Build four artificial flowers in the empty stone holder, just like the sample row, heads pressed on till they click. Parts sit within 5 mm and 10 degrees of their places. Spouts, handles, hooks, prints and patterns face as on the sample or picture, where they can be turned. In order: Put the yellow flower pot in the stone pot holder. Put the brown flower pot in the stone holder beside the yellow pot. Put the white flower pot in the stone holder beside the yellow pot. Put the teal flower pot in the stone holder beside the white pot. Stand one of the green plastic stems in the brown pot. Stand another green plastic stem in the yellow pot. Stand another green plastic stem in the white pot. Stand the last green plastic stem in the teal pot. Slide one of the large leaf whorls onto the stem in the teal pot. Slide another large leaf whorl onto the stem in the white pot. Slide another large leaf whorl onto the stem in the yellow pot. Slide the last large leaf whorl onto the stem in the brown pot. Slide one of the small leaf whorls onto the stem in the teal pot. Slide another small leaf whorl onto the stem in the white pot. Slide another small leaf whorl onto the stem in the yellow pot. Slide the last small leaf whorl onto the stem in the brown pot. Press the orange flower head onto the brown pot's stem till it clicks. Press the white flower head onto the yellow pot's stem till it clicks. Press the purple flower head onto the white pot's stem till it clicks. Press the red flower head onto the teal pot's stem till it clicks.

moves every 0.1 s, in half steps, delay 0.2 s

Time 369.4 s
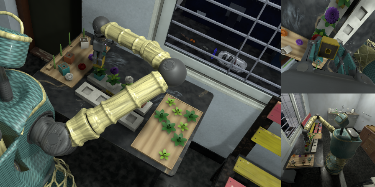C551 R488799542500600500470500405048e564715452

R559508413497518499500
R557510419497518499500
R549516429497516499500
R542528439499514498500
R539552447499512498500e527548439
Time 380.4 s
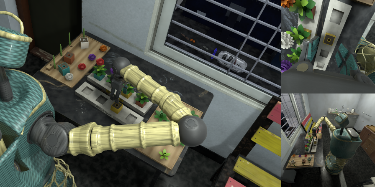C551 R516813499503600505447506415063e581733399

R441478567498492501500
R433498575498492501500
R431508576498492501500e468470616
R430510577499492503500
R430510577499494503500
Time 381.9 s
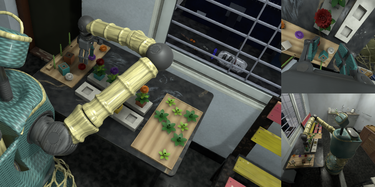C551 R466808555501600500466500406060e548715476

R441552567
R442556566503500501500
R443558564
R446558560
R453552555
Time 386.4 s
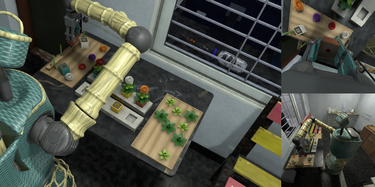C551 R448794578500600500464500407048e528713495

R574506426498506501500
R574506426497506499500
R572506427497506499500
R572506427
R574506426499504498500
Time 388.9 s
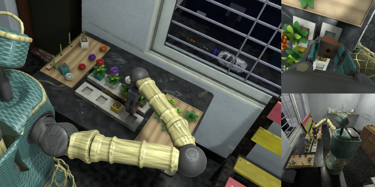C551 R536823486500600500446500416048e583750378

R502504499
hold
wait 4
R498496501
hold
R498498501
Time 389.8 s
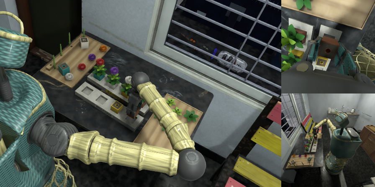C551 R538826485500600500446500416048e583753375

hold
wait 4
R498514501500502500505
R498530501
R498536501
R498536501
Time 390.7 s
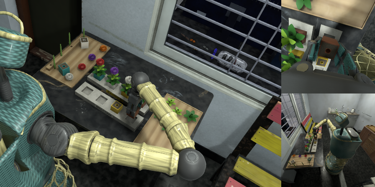C551 R538827485500600500446500416048e583753376

R499528498
R499518498
R498512501
R498512501
R498516501
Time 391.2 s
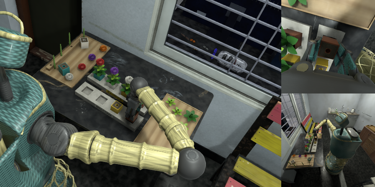C551 R538836485500600500445500416048e584755377

R500518500
R500516500
R498512501
hold
hold
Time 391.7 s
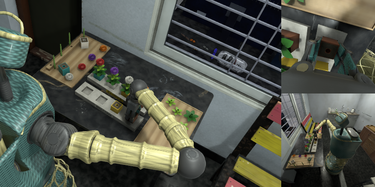C551 R538841485500600500445500416048e584756378

R500502500500500500511
hold
hold
hold
hold
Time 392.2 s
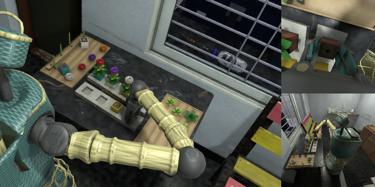C551 R538842485500600500445500416060e584756378

hold
R498482501
R498462501
R497438499e498496481
R498418501
R499406503500504500500
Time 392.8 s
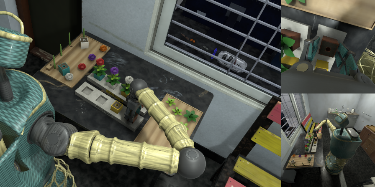C551 R537838485500600500445500416060e584755377

R495400509500508500500
R484404523500512500500
R475412540500514500500
R462432561498516501500
R454452576498516501500
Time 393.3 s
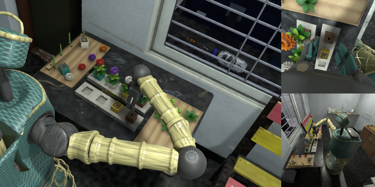C551 R536813487500600501441501419060e583748377

R449472585500516500500e490438608
R448488588500516500500
R448500588500516500500
R447504590502516499500
R445506591503516501500
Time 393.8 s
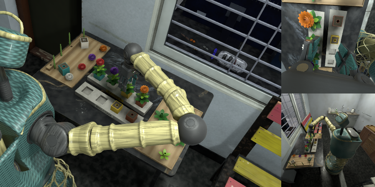C551 R524801508500600500429500429060e580730403

R446506589501514502500
R448506588501514502500
R447508590503516501500e463484601
R447506590502516499500e460488600
R447506590502516499500
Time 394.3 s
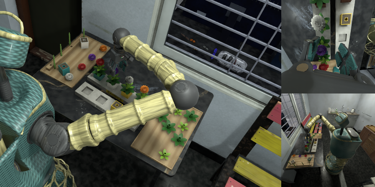C551 R510802533500600499419499441060e572719433

R447508590503516501500
R448508588503516501500
R449506590502516499500
R449506590502516499500
R446510589503516501500
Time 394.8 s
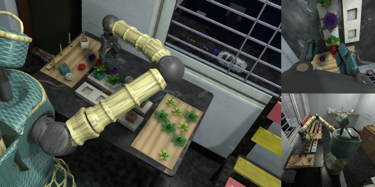C551 R496803558500600499411500454060e559716460

R448514588503516501500
R451518589502516499500
R451522589502514499500
R450528587502510499500
R453534584
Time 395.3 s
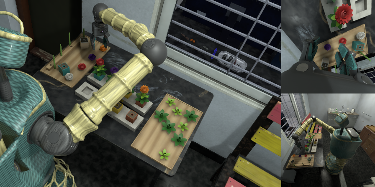C551 R482806582500600500405500468060e543717484

R454540583503502501500
R454546581
R456552577
R458556577
R460556571
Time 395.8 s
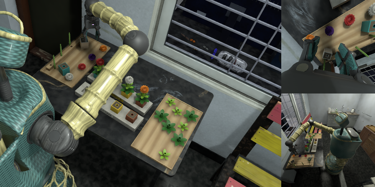C551 R469815606500600500404500473060e525727505

R464552565
R474540549
R486528531
R496512515502500499500
R500504504
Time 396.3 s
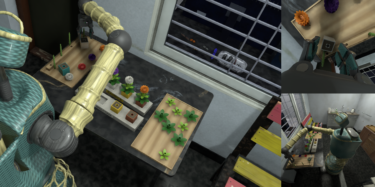C551 R458829624500600500404500473060e509742519

hold
hold
hold
hold
hold
R502500499
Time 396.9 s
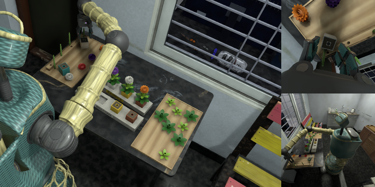C551 R458831626500600500404500473060e507744520

hold
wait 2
R499510498500498500500
R499522498
R499530498
R497532499500498500500
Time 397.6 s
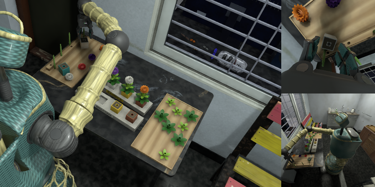C551 R458831626500600500404500472060e507744520

R498532501
R500530500500500500500
R502528499
R500522500
R500512500
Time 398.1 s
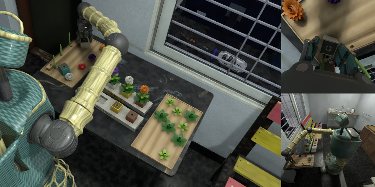C551 R458840626500600500404500471060e507749522

hold
R499500498
R497500499500500500479
hold
hold
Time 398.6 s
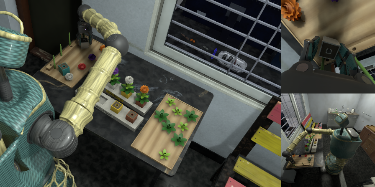C551 R458843625500600500404500472060e507750522

hold
hold
hold
R500482500
R500464496500498500500
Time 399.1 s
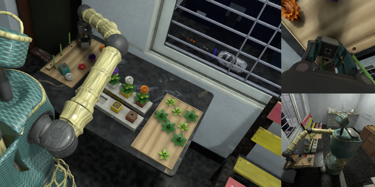C551 R458843626500600500404500471048e507750522

R498446472500492500500
R495440447500486500500
R493452422500484500500
R491470403498484501500
R489482395498484501500
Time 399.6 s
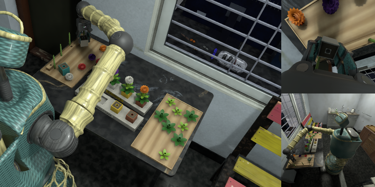C551 R456831615500600501407501463048e515739515

R491488394498482501500
R493492393498482501500
R496492392498482501500
R501492392497482499500
R506490394497484499500
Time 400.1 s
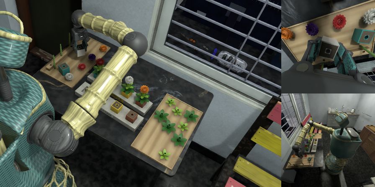C551 R454828586500600501415501448048e529728502

R511492394498484501500
R518492395498482501500
R527492395497482499500
R535490398497482499500
R543492403498482501500
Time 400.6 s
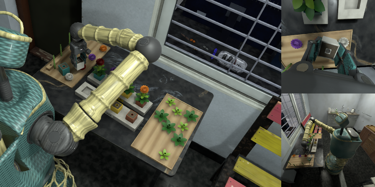C551 R457826559500600501423501436048e540722490

R556492410498484501500
R568492418497484499500
R575494424497482499500
R578494426497482499500
R579494428499484498500
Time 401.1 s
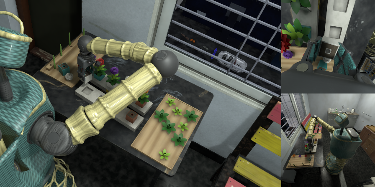C551 R473824532500600501436500423048e560719463

R576500432499486498500
R570508437497490499500
R553514453497494499500
R535514471
R516508486
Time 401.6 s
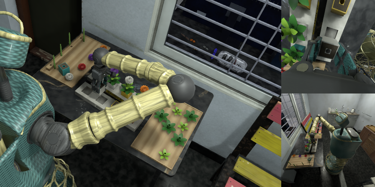C551 R491825516500600500445500416048e571723441

hold
hold
hold
hold
hold
hold
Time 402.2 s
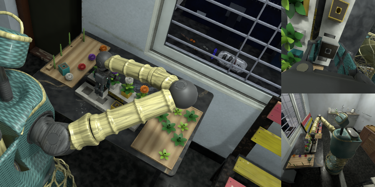C551 R494826513500600500446500416048e574724435

hold
R502514499500498500505
R504530498500496500500
R504538498
R500536500
R497528499
R499518498
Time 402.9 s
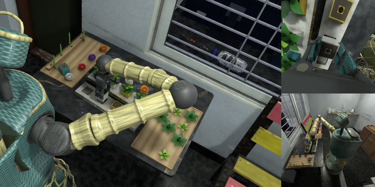C551 R495833513500600500447500415048e575727437

R500514500
R500514500
R498516501
R498520501
R501516502e506516504
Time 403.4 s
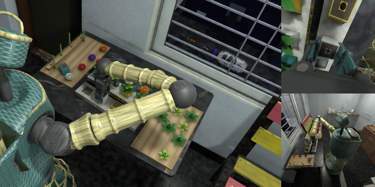C551 R495838512500600500447500415048e575729439

R501512502e505514502
hold
hold
hold
R500504500502500499511
hold
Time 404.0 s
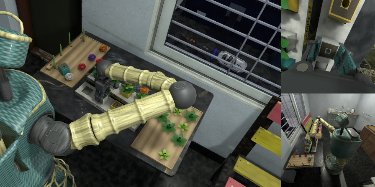C551 R495841512500600499447499415048e576732440

hold
hold
hold
hold
hold
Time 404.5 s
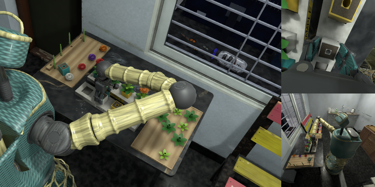C551 R495842513500600500447500415060e576732441

R500482500
R498462501
R496442502
R494432505500502500500
R477444517500506500500
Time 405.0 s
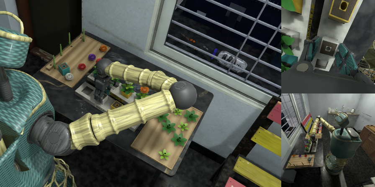C551 R495836513500600500447500415059e575730439

R459466534498508501500
R438488553498510501500
R424500564500512500500e450484602
R417504564500512500500e444490607
R418504566500512500500e441494602
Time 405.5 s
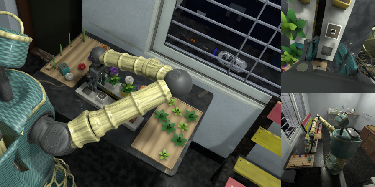C551 R484826522500600500441500419059e569722447

R418504566500512500500e437496597
R416504567501512502500e434494590
R418504566503512501500e433496584
R418504566503512501500
R418504566501512502500
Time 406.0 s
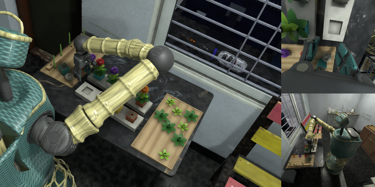C551 R462827540500600499432500427059e552719475

R420504565501512502500
R423506562503512501500
R429508557502510499500
R449512543
R471516527501502502500
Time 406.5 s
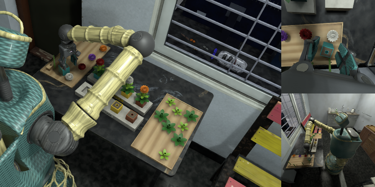C551 R440828558500600500424500435059e532720496

R488510512
hold
hold
R500500500
hold
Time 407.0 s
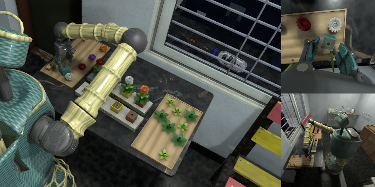C551 R435831563500600500423500436059e525723503

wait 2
R499510498
R500522500
R498530501
R498532501
R500532500
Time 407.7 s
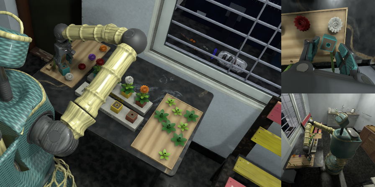C551 R435834563500600500423499436059e525724503

R500530500
R500526500
R500522500502500499500
R500512500
R499504498
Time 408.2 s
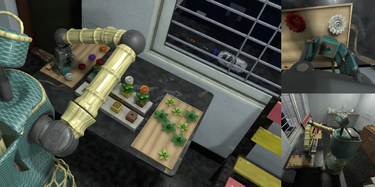C551 R435842564500600500423500436060e524728506

hold
R500500500500500500479
hold
hold
hold
hold
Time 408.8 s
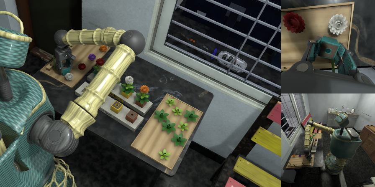C551 R435843563500600500423500436048e524729507

hold
R498484501
R500468500500498500500
R506446493500494500500
R515430484500488500500
R530428471500484500500
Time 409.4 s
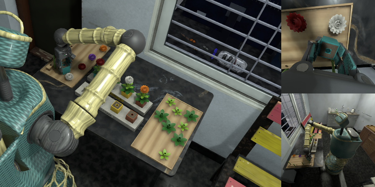C551 R435840564500600500424500436048e524727506

R546438457499484498500
R559456446498484501500
R565470439498484501500
R569484435497484499500
R571494434499484498500
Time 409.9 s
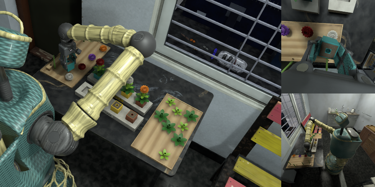C551 R444823554500600501433500426048e536718492

R569502435499484498500
R570506437499486498500
R565514441
R557520447498498501500e548522442
R542520461
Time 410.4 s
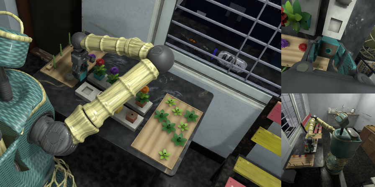C551 R463822536500600501445501416048e553718472

R527516477
R510508489
hold
hold
hold
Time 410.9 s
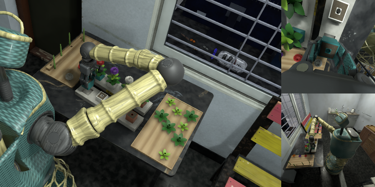C551 R473826526499600500446500416048e562721461

hold
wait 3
R498514501500498500505
R498530501
R500538500
R500536500
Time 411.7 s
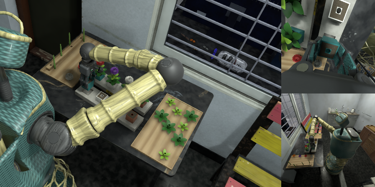C551 R473829527500600500447500415048e562722462

R500526500
R500518500
R500514500
R499514498
R497516499
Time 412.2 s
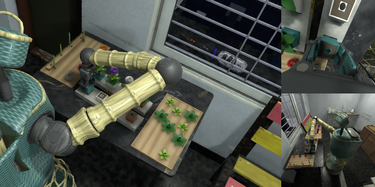C551 R473837527500600500447500415048e562726465

R498518501
R501516502
R500512500
R500506500
hold
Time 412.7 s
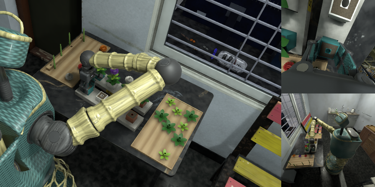C551 R473841527500600500447500416048e562728467

hold
R500502500499500498511
hold
R498502501
hold
hold
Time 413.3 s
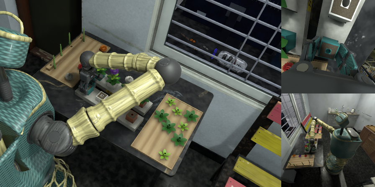C551 R473842527500600500447500415059e561728468

hold
R500484500
R500466500
R496444502e505478478
R492426506
R473426519
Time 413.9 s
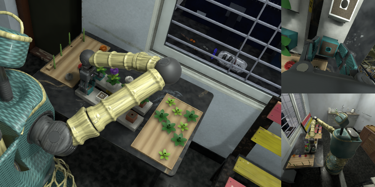C551 R473838527500600500446500416059e561726467

R452436535500500500471
R435458550
R427474558
R424484559
R421488558
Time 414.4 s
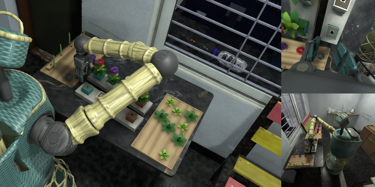C551 R462820536500600500447500415034e551717475

R421490558
R424490559
R424490559
R424492559
R427496556
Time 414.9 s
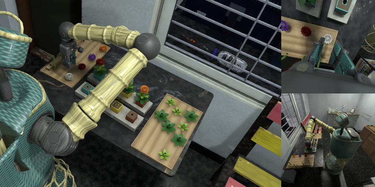C551 R443817551501600499447500415030e536716490

R435500550
R453506537
R471508522
R485506511
hold
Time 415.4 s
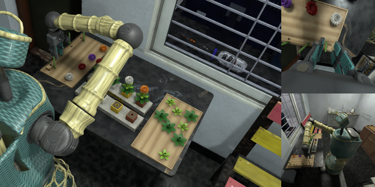C551 R425817565501600499447500415030e519718504

hold
hold
hold
hold
hold
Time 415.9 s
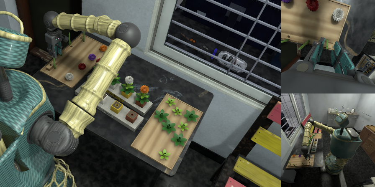C551 R423818567500600500447500415030e517719505

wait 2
R500510500
R500522500
R498530501
R498532501
R500532500
R499530498
